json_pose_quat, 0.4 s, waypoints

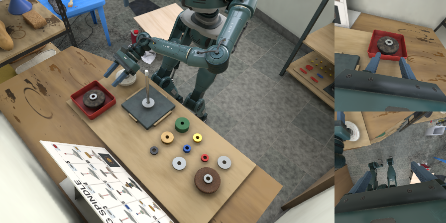R 368 -194 261, 0 0 -100, 0 -100 0, 110. L 598 -12 79, 85 -15 -50, -17 -99 0, 52. Base. Camera 975 597 857, -44 -35 -83, -66 75 3
{"right": {"position": [0.368, -0.194, 0.261], "rotation": [0.001, -1.000, 0.000, 0.000], "gripper": 0.110}, "left": {"position": [0.598, -0.012, 0.079], "rotation": [0.043, 0.862, -0.073, 0.500], "gripper": 0.052}, "base": [0.000, 0.000, 0.000]}

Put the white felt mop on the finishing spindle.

{"left": {"position": [0.509, -0.007, 0.073], "rotation": [0.068, 0.858, -0.118, 0.496]}}
